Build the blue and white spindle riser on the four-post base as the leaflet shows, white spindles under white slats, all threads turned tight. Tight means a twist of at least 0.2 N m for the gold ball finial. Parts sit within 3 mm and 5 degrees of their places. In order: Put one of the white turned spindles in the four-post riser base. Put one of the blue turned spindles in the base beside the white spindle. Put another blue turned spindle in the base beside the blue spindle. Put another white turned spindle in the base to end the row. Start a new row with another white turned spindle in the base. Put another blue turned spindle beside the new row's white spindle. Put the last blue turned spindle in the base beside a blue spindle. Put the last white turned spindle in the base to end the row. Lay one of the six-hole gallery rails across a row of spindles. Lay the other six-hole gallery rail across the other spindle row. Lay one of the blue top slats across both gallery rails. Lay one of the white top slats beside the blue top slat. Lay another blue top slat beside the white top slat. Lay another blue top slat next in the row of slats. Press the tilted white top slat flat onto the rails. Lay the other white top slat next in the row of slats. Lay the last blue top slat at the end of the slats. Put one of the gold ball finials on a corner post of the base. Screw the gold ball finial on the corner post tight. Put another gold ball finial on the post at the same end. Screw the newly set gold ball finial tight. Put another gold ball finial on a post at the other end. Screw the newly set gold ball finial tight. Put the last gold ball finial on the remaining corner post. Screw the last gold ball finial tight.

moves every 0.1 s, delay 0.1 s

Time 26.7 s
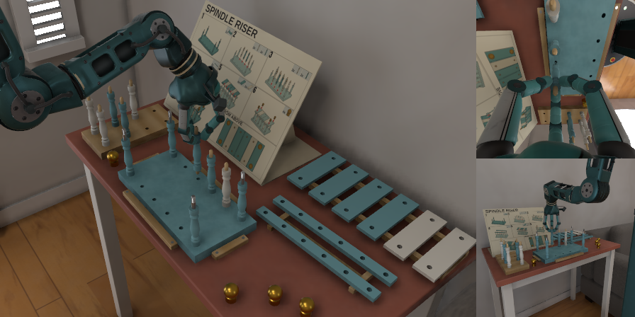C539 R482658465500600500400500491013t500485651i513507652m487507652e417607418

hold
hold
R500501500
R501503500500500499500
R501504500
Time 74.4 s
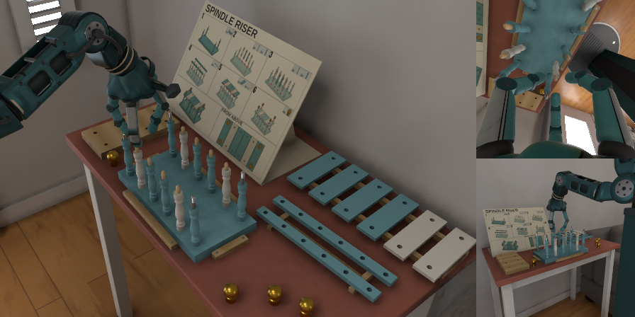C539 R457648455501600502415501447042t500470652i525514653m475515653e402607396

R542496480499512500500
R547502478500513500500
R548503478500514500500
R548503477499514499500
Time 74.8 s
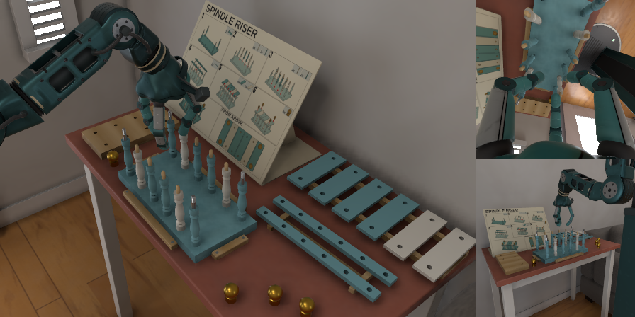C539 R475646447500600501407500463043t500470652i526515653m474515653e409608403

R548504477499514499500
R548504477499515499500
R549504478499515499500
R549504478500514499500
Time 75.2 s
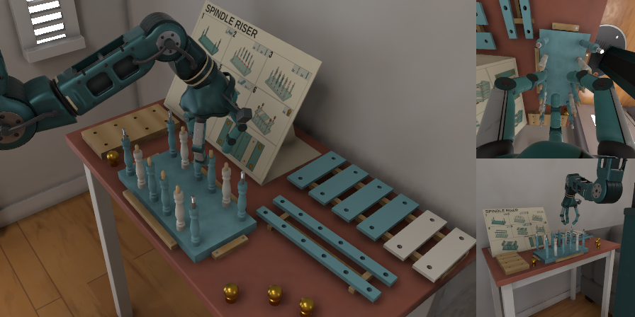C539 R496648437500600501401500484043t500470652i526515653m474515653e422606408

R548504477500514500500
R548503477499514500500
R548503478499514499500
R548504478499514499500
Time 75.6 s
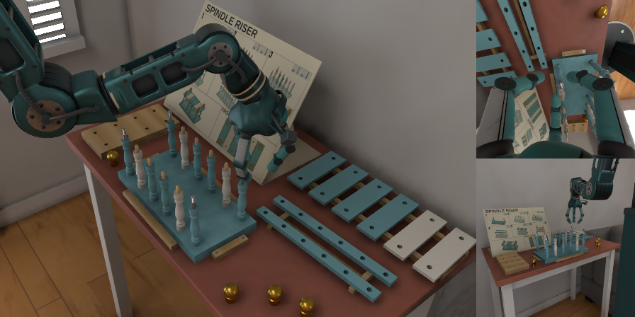C539 R517649427499600500400499505043t500470652i526515653m474515653e439601411

R546505479500514499500
R542507480500513499500
R534509484499510499500
R525510489499507499500
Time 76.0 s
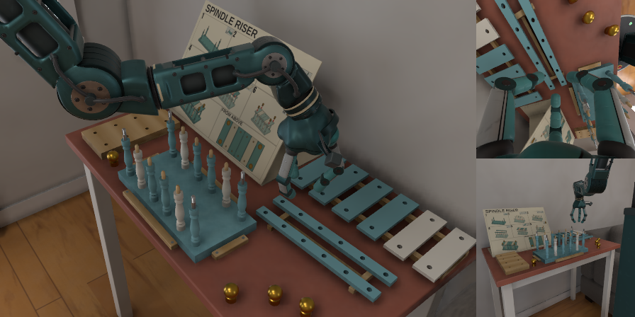C539 R536652418499600500403499525043t500470652i526515653m474515653e455593411

R515510494500505499500
R507509497
hold
hold
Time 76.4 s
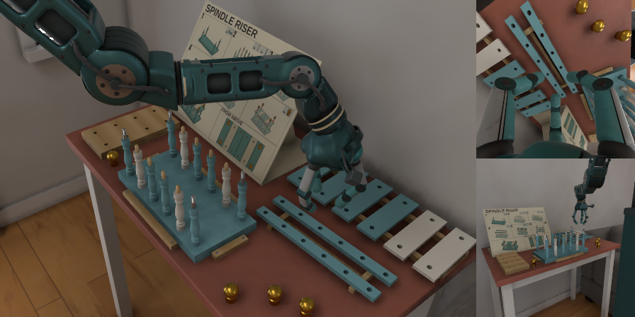C539 R542656415500600500405500530043t500470652i526515653m474515653e460589411

hold
R500501501
R500505500e500504500
R500511500e500512500
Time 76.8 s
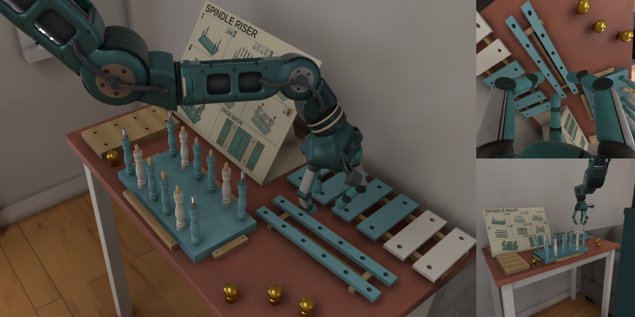C539 R542657415500600500405500530043t500470652i526515653m474515653e460590411

R500519500e500519500
R500525500e501521500
R500525500e501520500
R500522500e500520500
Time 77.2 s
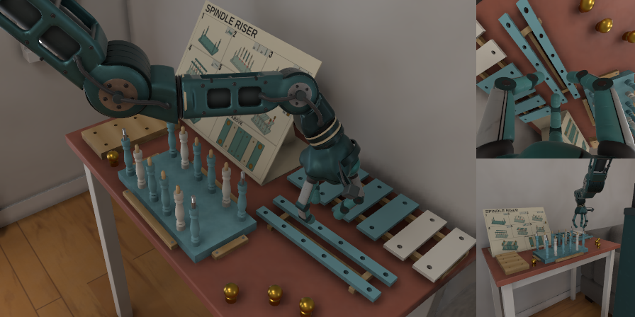C539 R541666415500600500405500530043t500470652i526515653m474515653e460598411

R500520500e500520500
R500520500e500520500
R500519500e500520500
R500519500e500521500
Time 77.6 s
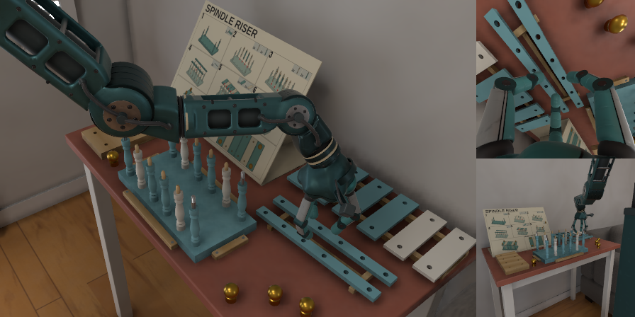C539 R542675415500600500405500530043t500470652i526515653m474515653e460607411

R500518500e499522500
R500512500e499519500
hold
hold
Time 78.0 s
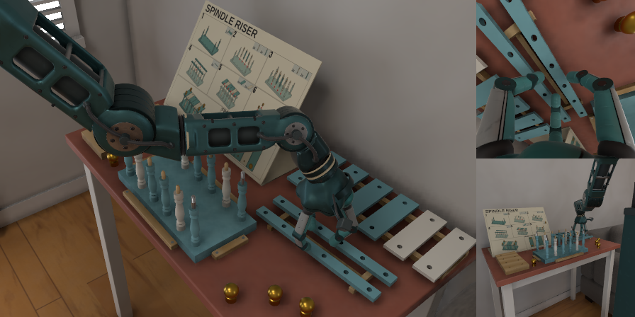C539 R542681415500600500405500530043t500470652i526515653m474515653e460614411

hold
hold
R500501500
R500502500
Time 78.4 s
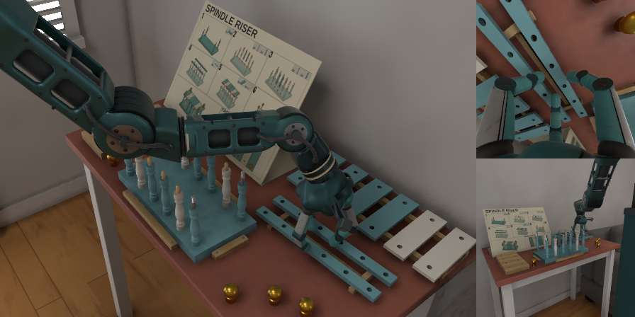C539 R542681415500600500405500530043t500470652i526515653m474515653e460614411

R500504500
R500507500
R500512500
R500514500
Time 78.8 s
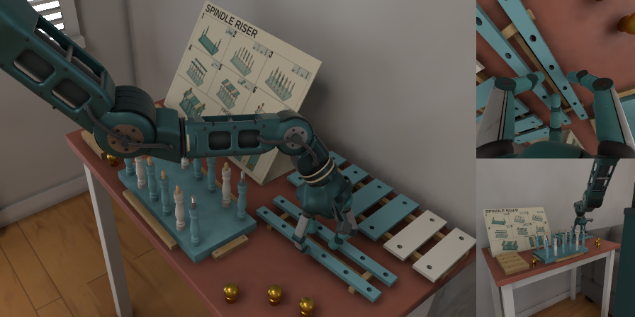C539 R542684415500600500405500530043t500470652i526515653m474515653e461613411

R500512500
R500508501
hold
hold
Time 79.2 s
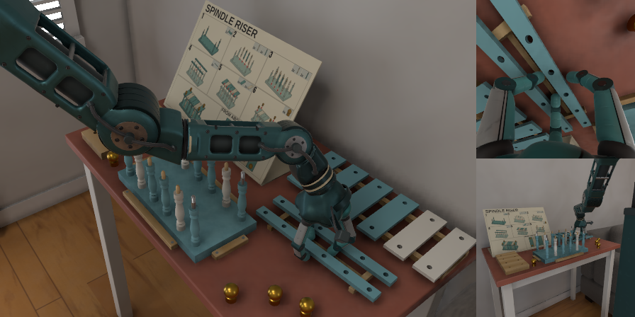C539 R542688415500600500405500530043t500470652i526515653m474515653e462612411

Rt500503500i498499500m502499500
Rt500507500i496498501m506497500
Rt500506500
Ri495497500
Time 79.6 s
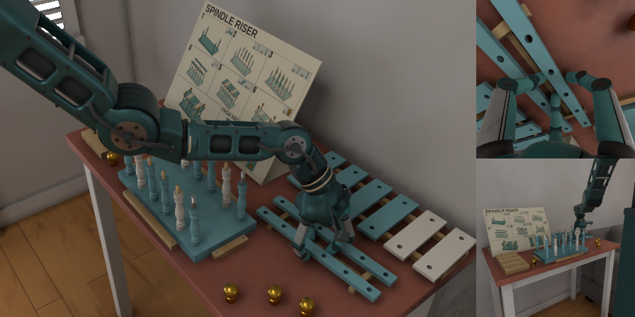C539 R542687416500600500405500530035t500475652i523513654m478513653e462612411

Ri494497499
Ri494496499
Ri494496499
Ri493496499m501499499
Rt500502500i493496498m502499498
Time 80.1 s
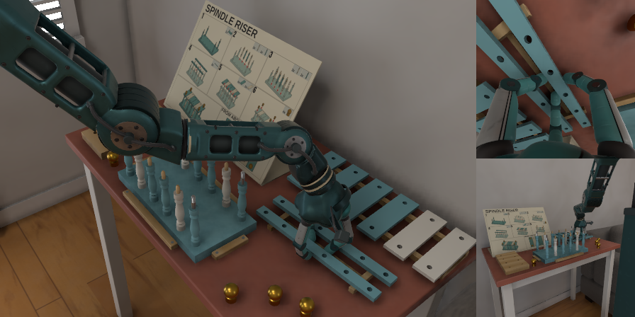C539 R542687415500600500405500530031t500476652i520512654m479512653e462613411

hold
Rt500503500m503498498
hold
R500499500
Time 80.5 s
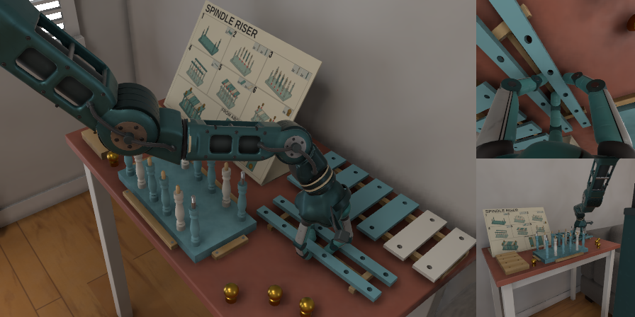C539 R542687415500600500405500530030t500477653i520512654m479512652e462613411

R500495500
R500489500
R499480501
R497472504500501500500
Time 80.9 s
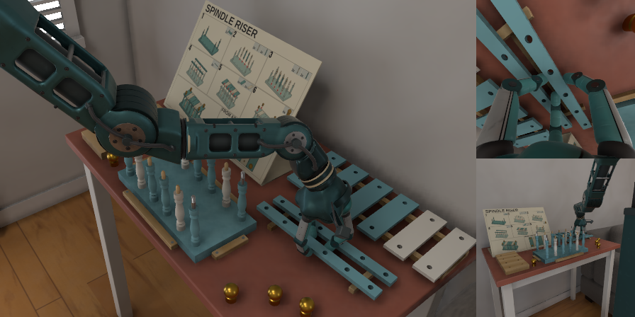C539 R542682416500600500405500530030t500477653i520512654m480512652e460614411

R493468511
R489467519
R484472529500501501500
R480478536
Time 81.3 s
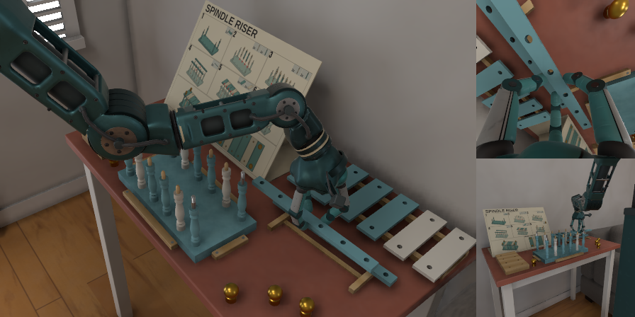C539 R537669423501600500405500531030t500477653i520512654m480512652e456617414

R476482540500502501500
R474484541
R472484540500501500500
R469484537500502500500
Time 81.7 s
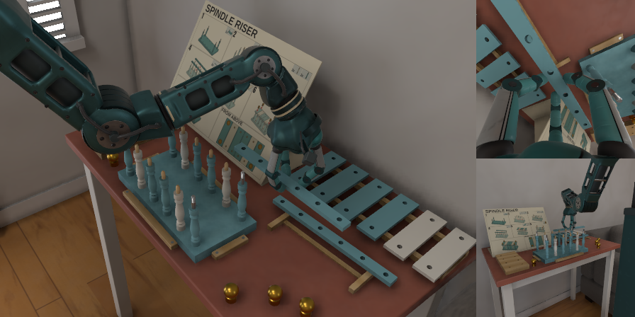C539 R526662441501600500406501533030t500477653i520512654m480512652e450619421

R465484531
R461484526500502501500
R457484522
R455484519500501501500
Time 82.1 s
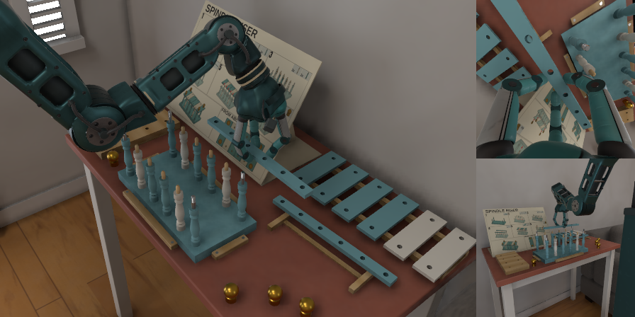C539 R509655453501600500407501536030t500477653i520512654m480512652e441622425

R456487517500501501500
R459490515500502501500
R467496512
R476501509
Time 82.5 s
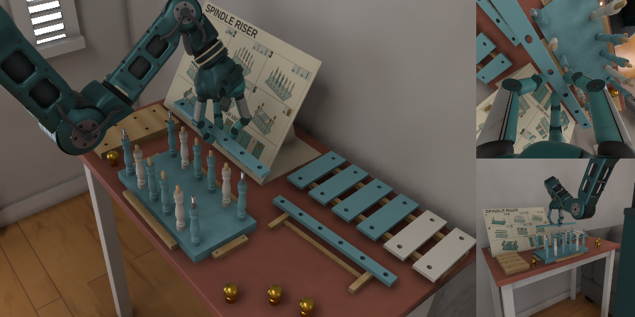C539 R492650459501600500408501538030t500477653i520512654m480512652e433625426

R485504505
R493505503
R498504501
R500502500
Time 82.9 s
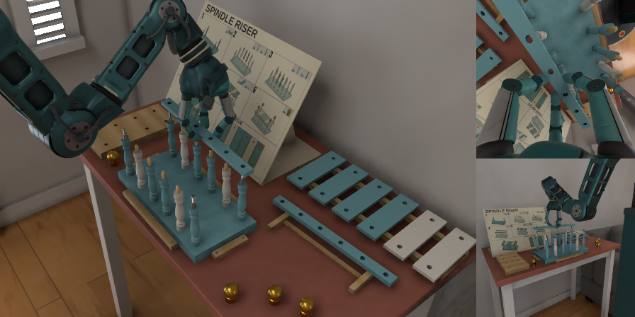C539 R487652460500600500408500538030t500477653i520512655m480512651e430626426

hold
hold
R500500500499500501500
R500501500497500501500
R500502500497500500500
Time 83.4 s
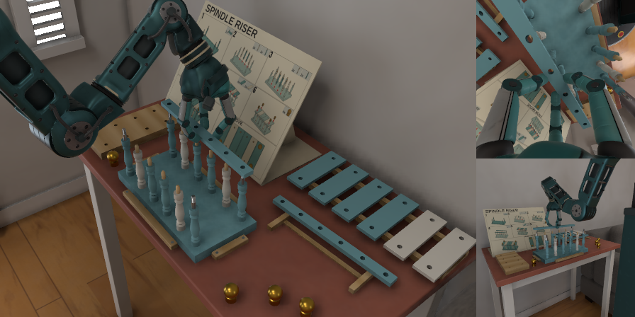C539 R487652460499600498408500538030t500477653i520512655m480512651e431625426

R500501500497500500500
hold
hold
R500500500
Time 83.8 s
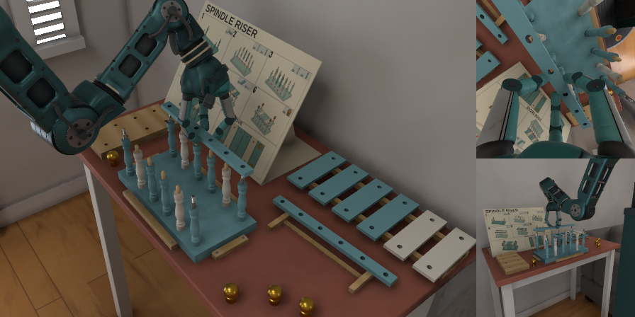C539 R487653460499600496408501538030t500477653i520512655m480512651e431625427

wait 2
R500501501
R500502501
R499503500
R499503500
R500503500
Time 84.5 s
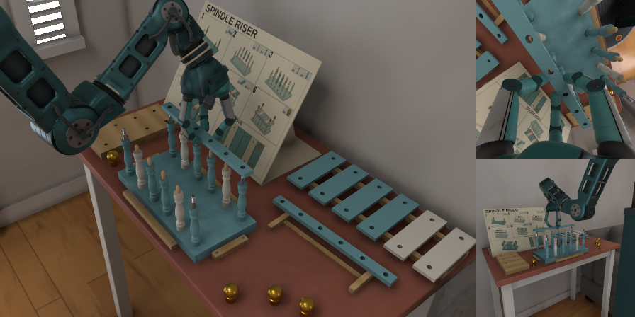C539 R487654460499600496408501538030t500477653i520512655m480512651e431625427

R500503500
hold
hold
R500500500
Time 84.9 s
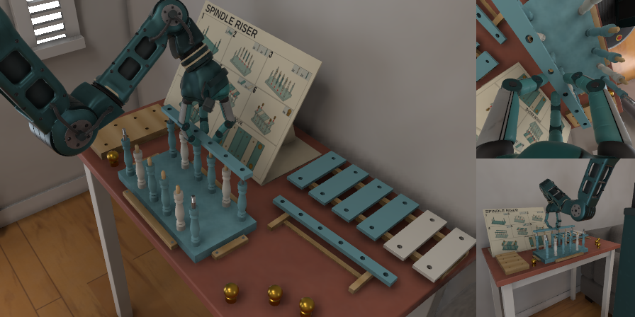C539 R487655461499600496408501538030t500477653i520512655m480512651e430625426

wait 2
R500501500501499500500
R500503499
R500504499
R500504499
R501504500
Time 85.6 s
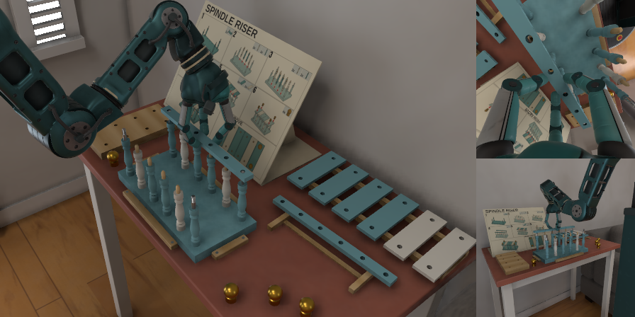C539 R487656460499600496407501537030t500477653i520512655m480512651e430626425

R501504500
R500503500
R499502500
R500501500
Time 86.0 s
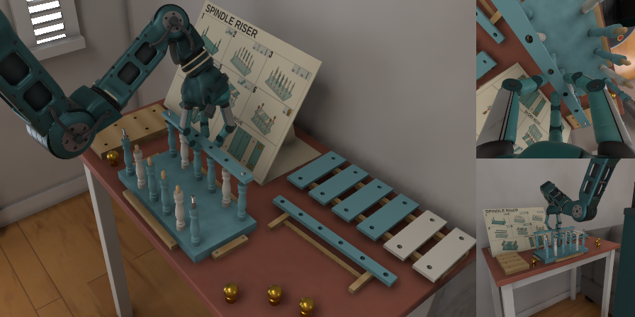C539 R487658460499600496407501537030t500477653i520512655m480512651e429626425

hold
R500500500
hold
hold
R500501500
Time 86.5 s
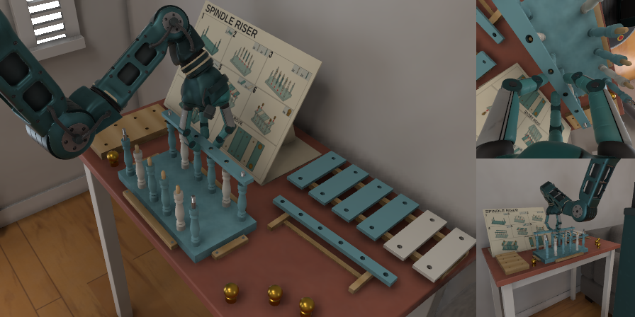C539 R487658460499600496407501537030t500477653i520512655m480512651e429626425

hold
R500502500
R500503500
R500504500
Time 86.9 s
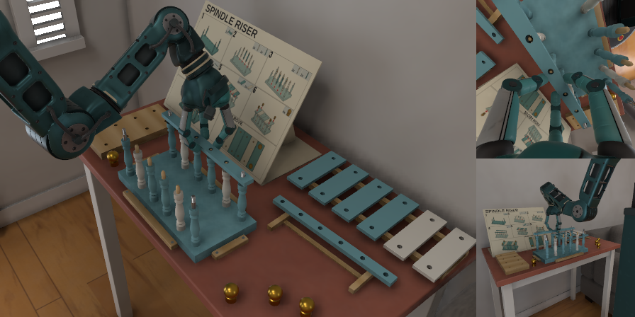C539 R487659460499600496407501537030t500477653i520512655m480512651e429626425

R500503500
R500503500
R499503500
R499503500
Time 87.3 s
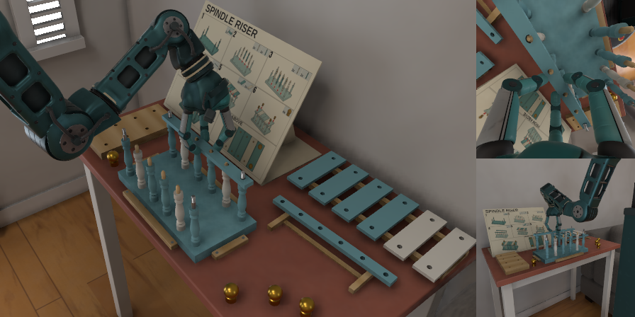C539 R487660460499600496407501537030t500477653i520512655m480512651e429626425

R500502500
hold
hold
Rt500499500i495497498m500500501
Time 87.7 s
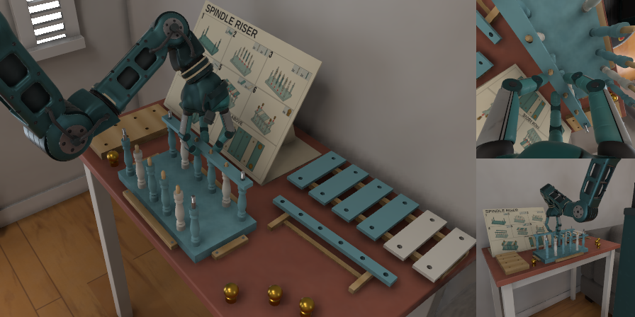C539 R487661460499600496407501537030t500477653i520512655m480512651e429627424

Rt500499500i498499499
Ri501500500m499500500
Rt500499500i501501500
Rt500498500i501501500m498501499
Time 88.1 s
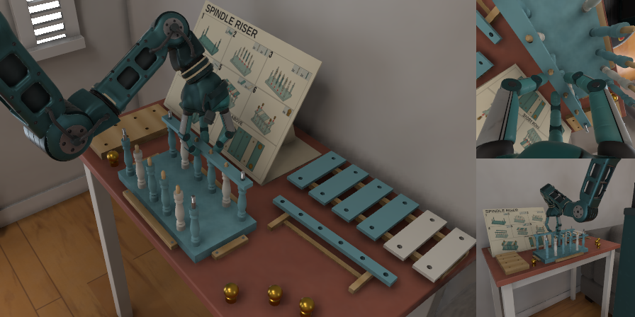C539 R487661460499600496407501537032t500476653i521512655m479512652e429627424

Rt500497500i502501500m497502500
R500495500t500495500i505503499m494504500
R501490499t500495499i506503498m493504500
R506485496i504502498m496503500
R514483492m499501501
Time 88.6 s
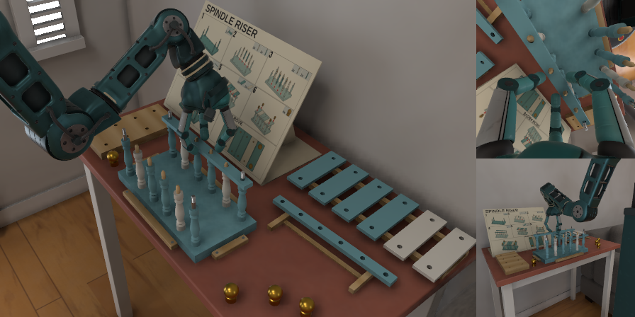C539 R488658460499600496407501537044t500470653i526515653m473516652e430626425

R524485487i500500499m501499501
R532489482500499500500
R540495477
R545502473501498499500
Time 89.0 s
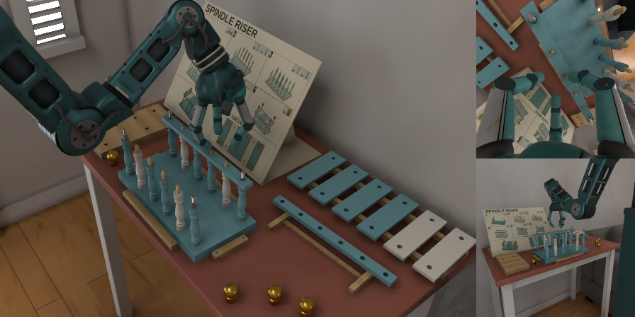C539 R499652454499600497407501536045t500469652i527515652m473515653e438623425

R548504471501498499500
R548504471501498499500
R548505472
R548505472501499499500
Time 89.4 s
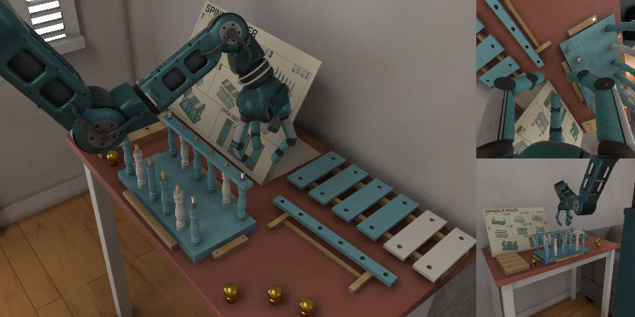C539 R520654442499600498406500534045t500469652i527515652m474515653e449619422

R549505472501498499500
R548505473501498499500
R543510476
R536515479501499499500
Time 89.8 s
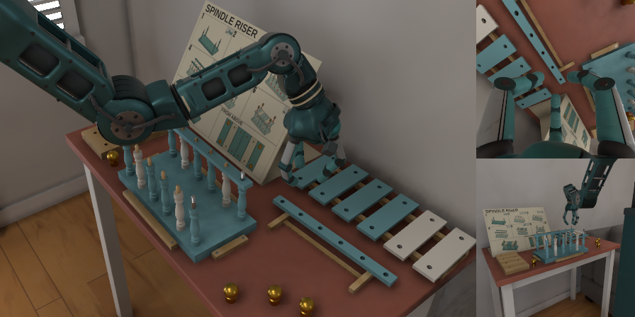C539 R540656430499600499405499532045t500469652i527515652m474515653e463610418

R526519485
R518520490
R509518496
R503513499
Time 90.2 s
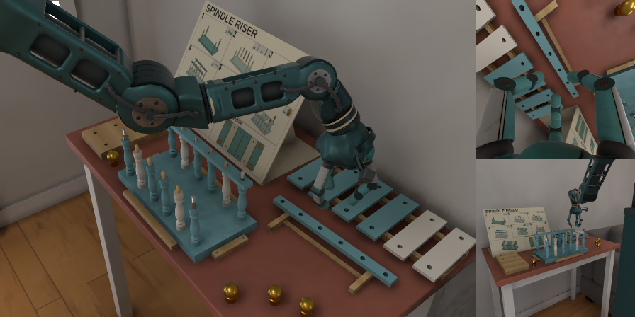C539 R551664424499600500405499531045t500469652i527515652m474515653e470604416

R500507501500499499500
hold
R499501501
hold
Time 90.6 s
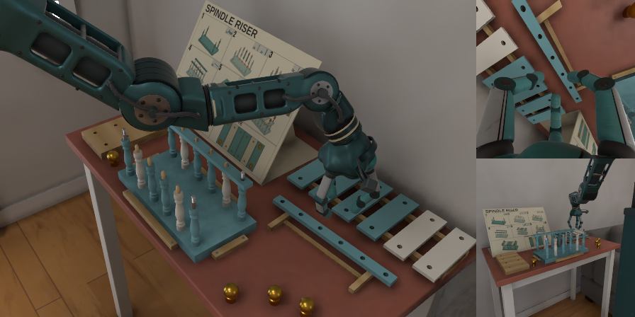C539 R551667424500600500405500530045t500469652i527515652m474515653e470604416

hold
hold
R500502500
R500508500e500509500
R500517500e500518500
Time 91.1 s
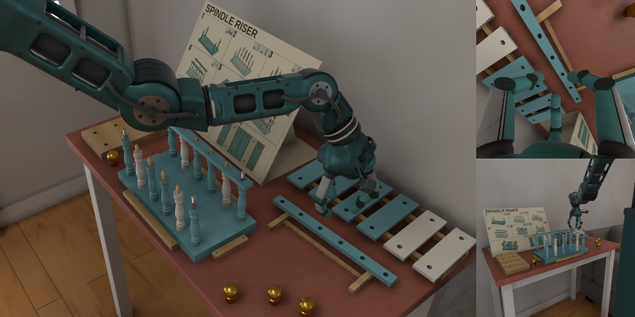C539 R551668424500600500405500530045t500469652i527515652m474515653e469606416

R500524500e500522500
R500525500e500521500
R500522500e500520500
R500516500e500521500
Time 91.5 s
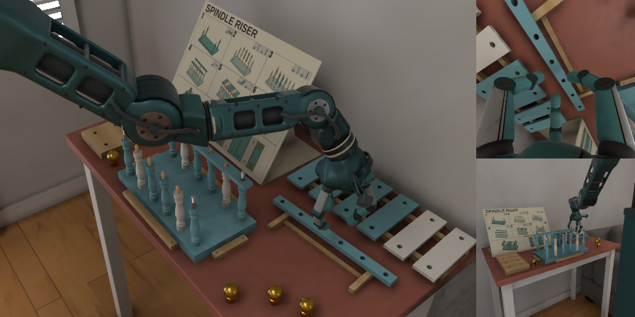C539 R551678424500600500405500530045t500469652i527515652m474515653e469615416

R500507500e500514500
Re500506500
hold
hold
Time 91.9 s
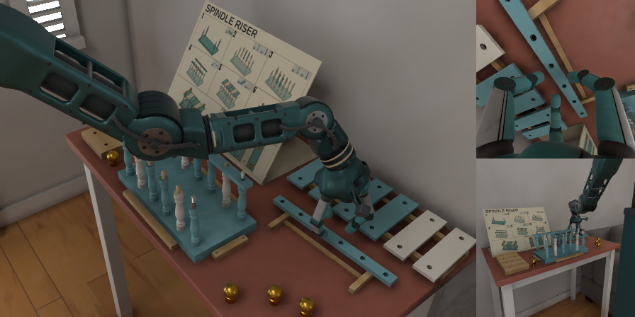C539 R551681424500600500405500531045t500469652i527515652m474515653e469619416

R500503500
R501507499
R501511499
R500514500
